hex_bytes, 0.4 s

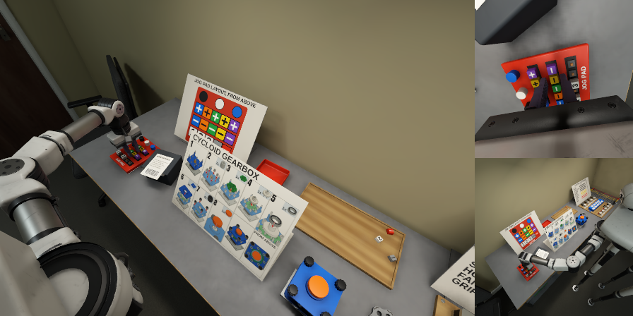R -433 675 641, 1 100 0, -64 1 -77, 25. Base. Camera 727, 2 74 67, 100 -2 0

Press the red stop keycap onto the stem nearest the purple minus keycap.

9B36844187FE8007C8C50800800800
